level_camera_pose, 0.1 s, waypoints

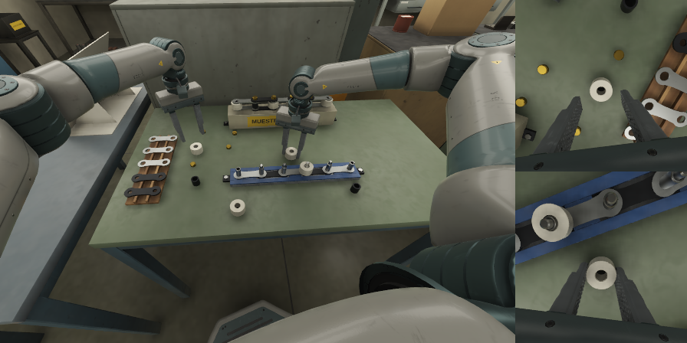R 125 508 535, 0 100 0, -91 0 41, 43. L -235 449 569, 0 100 0, -81 0 -59, 63. Camera 533, 0 75 66, 100 0 0
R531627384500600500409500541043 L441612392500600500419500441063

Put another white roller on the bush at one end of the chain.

R535615382500600500409500541032 L441612392500600500419500442063
